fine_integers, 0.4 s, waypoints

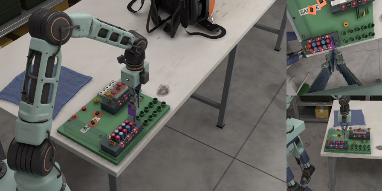R 478 177 1035, 0 0 -100, 92 39 0, 2. Base. Camera -101 -791 2066, 40 64 -66, 84 -54 0
47782,17733,103504,-17336,-26187,69,165,0,0,0

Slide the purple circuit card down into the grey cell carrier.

47807,17759,100219,-17351,-26204,51,0,-19,-4,0
